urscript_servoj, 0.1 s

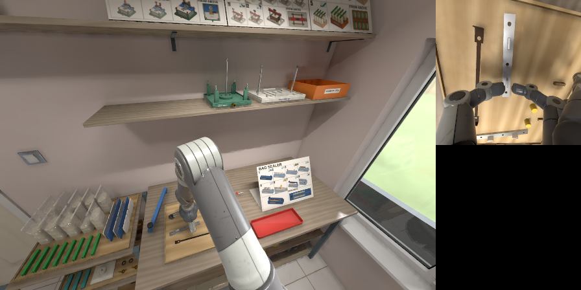R joints -21 38 -4 116 -2 24 1, 534 144 45, 8 1 -100, 99 11 8, 11, tips 0 -18 158, 30 124 157, 0 16 160, -30 125 157. Torso joints 795. Base. Camera 25 131 886, 81 -25 -53, -29 -96 0
servoj([-0.3659, 0.6703, -0.0719, 2.0311, -0.0284, 0.4232, 0.0257])
rq_move(237)
set_thumb([0.000, -0.018, 0.158])
set_index([0.030, 0.124, 0.157])
set_middle([0.000, 0.016, 0.160])
set_ring([-0.030, 0.125, 0.157])
set_torso([0.795])
set_base([0.000, 0.000, 0.0000])

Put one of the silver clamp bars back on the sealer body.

servoj([-0.3463, 0.6958, -0.0570, 2.0254, -0.0158, 0.3999, 0.0183])
set_thumb([0.000, -0.019, 0.158])
set_index([0.030, 0.125, 0.157])
set_base([0.000, 0.000, -0.0004])
